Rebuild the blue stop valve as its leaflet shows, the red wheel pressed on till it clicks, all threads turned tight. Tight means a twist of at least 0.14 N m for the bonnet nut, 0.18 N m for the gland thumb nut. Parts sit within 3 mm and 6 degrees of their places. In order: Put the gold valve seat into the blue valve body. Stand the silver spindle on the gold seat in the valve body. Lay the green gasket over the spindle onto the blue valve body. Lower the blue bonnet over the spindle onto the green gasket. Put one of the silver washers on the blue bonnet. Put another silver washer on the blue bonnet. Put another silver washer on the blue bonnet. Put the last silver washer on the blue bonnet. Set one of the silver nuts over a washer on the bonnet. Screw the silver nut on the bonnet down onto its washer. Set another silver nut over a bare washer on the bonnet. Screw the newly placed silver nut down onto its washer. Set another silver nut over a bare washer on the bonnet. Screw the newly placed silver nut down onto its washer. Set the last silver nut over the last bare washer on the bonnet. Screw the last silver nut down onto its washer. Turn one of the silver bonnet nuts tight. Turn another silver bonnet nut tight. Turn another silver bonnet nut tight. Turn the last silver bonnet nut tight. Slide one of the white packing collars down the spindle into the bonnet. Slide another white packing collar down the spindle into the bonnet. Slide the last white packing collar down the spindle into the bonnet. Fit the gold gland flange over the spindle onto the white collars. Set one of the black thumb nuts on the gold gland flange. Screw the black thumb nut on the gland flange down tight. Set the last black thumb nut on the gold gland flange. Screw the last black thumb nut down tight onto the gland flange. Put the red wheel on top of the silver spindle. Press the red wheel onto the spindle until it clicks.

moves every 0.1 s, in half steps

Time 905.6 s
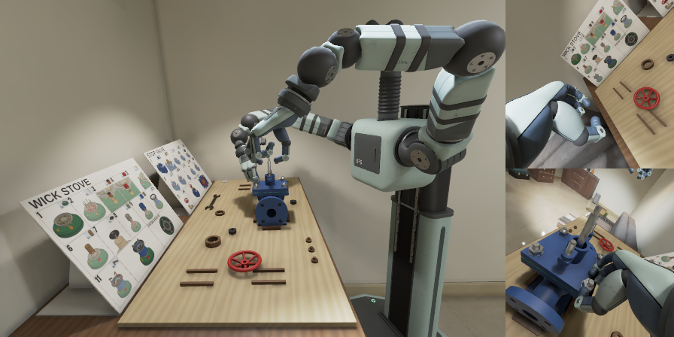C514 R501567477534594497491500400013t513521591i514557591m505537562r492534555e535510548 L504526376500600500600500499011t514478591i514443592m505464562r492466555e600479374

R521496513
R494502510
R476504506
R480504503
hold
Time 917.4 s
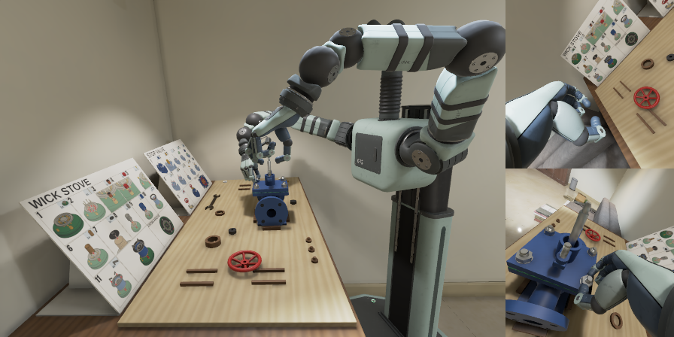C514 R498567479532594489467501406008t515524590i515552592m506537562r492534555e538513556 L505526375500600500600500499011t514478591i514443592m505464562r492466555e600479374

R504500501500502500500t503523487i505480485m500500497r500500497
R501498503500504500500t504528480i506475478
R502498501500504500500t504527481m500500497
R502498501500506500500t504529479i507473477m500500497r500500498
R502498501500510500500t504528479r500500498
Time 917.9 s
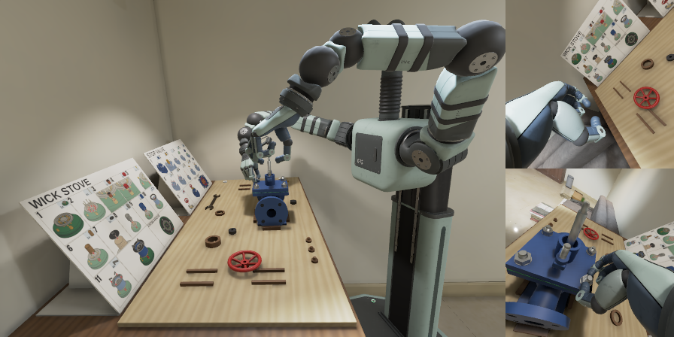C514 R498567479532594488463501407005t515528590i515552592m506537558r492534552e538513556 L505526376500600500600500499011t514478591i514443592m505464562r492466555e600479374

R502500501499520502500i507472476m500500497r500500498
R502500501499530502500
R502500501498534499500i507472474m500500498r500500498
R500500500498534499500m500500498r500500498e509514521
R500500500500534500500
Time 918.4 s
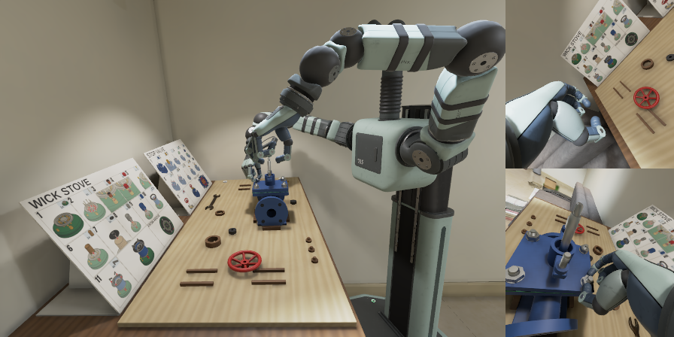C514 R499567479527594479440500420004t511528590i516553593m506537554r492534549e541516563 L505526376500600500600500499011t514478591i514443592m505464562r492466555e600479374

R499500502500532500500
R497502501500522500500m500501499r500501499
hold
hold
hold
R500500500500500500500t511527480i507471473r499501499
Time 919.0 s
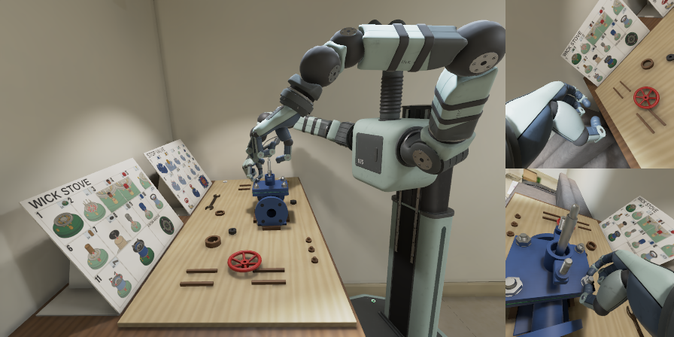C514 R499566479525594476431500428005t509528589i516553593m506538553r492535548e542516564 L505526376500600500600500499011t514478591i514443592m505464562r492466555e599479374

hold
hold
hold
R498500499502488501500t507518489i503479485
R496500500502474501500t501503498i500496498
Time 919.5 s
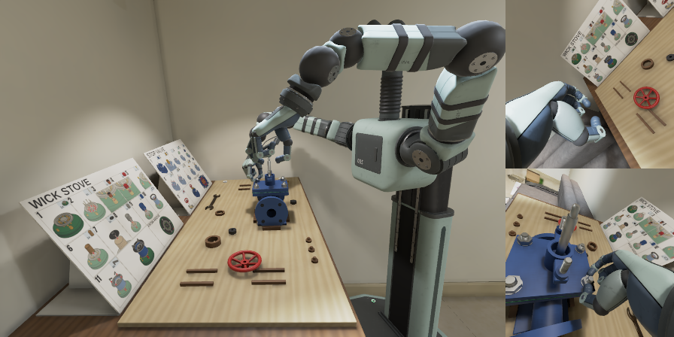C514 R499566479526594478434500425005t510528590i516553593m506538553r491536547e542516564 L505526376500600500600500499011t514478591i514443592m505464562r492466555e599479374

R496500499500468500500t499500500i500501500
R498498499500468500500t499499499
R500498500500472500500t499499500i500503501
R502498501500476500500i500502500
R503498499500486500500t499496500i500505500
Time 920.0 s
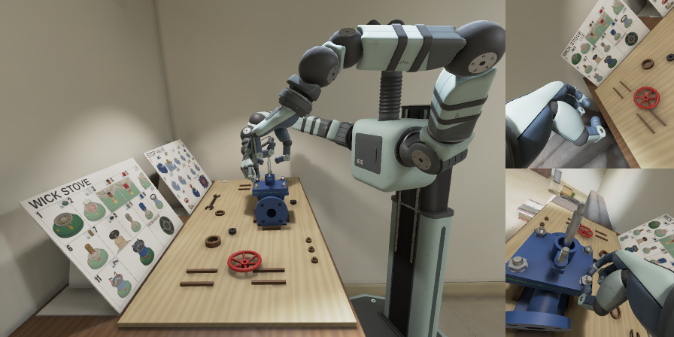C514 R498566479531594485456501410008t510526590i516555593m506538553r491536547e539514559 L505526376500600500600500499011t514478591i514443592m505464562r492466555e600479374

R503498499t501492501i499505499m500499504r500499503
Rt503492501m500499506r501498505
Rt504497500i499501499m500499506r501498506
R502496501m500500505r500499505
R502482501m500500504
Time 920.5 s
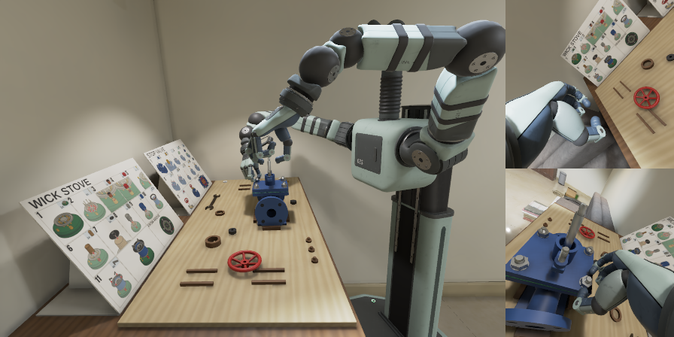C514 R498566479532594486458501409016t513519590i515559592m506537560r492533553e539514558 L505526376500600500600500499011t514478591i514443592m505464562r492466555e600479374

R502466501t501501500r500500502
R504454501
R504448501
R502454501
R502466501
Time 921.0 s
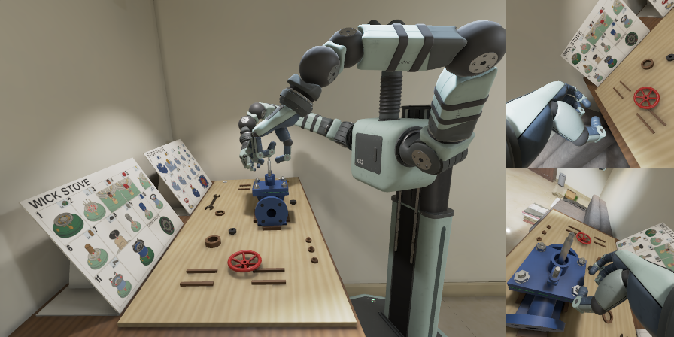C514 R498555479531594486458500409016t514520590i515559592m506537562r492533555e540508557 L505526375500600500600500499011t514478591i514443592m505464562r492466555e600479374

R503482499
hold
R502498501
hold
B500501501
B502506510
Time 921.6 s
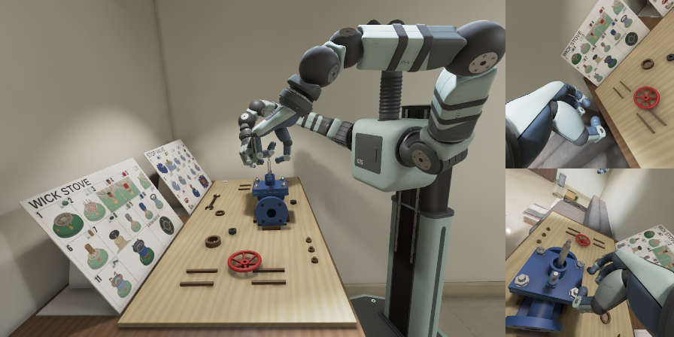C514 R498553479532594486458501409016t514520590i515559592m506537562r492533555e541507556 L505526375500600500600500499011t514478591i514443592m505464562r492466555e600479374

B506517527
R502500494502498501500 B510528544
B513536556
R503498486502500501500 B514538560
B513536556
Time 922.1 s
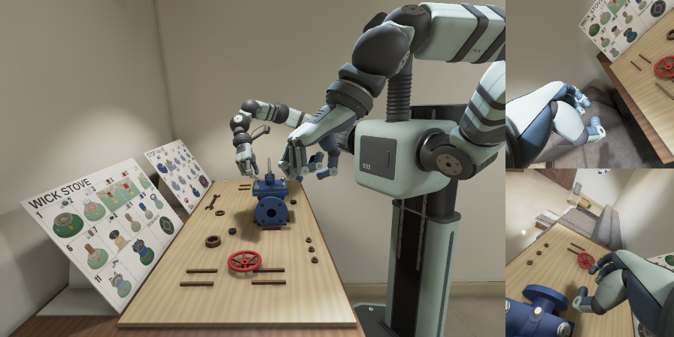C514 R497553440533594492474501403016t514520590i515559592m506537562r492533555e526507524 L521527339500600501599500516011t514478591i514443592m505464562r492466555e615479355

B510529546
B506519530
hold
hold
hold
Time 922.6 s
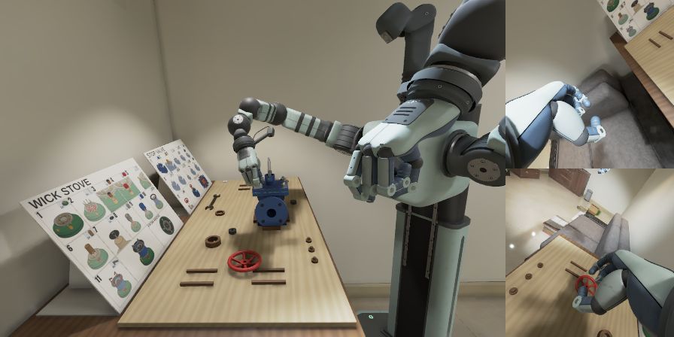C514 R500552420534594495483501401016t514520590i515559592m506537562r492533555e521507507 L534526322500600500597500525011t514478591i514443592m505464562r492466555e625479345

hold
hold
hold
hold
hold
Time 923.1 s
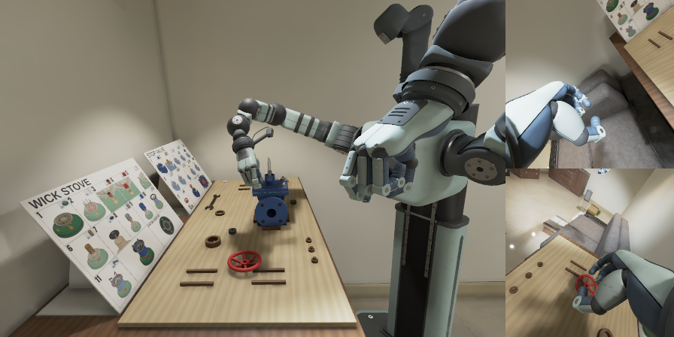C514 R500553420534594495483501401016t514520590i515559592m506537562r492533555e521507506 L533526321500600501597500525011t514478591i514443592m505464562r492466555e625479345

hold
R501500503
R501500503500498500500
R502500507500494500500t500501500
R502500516500486500500
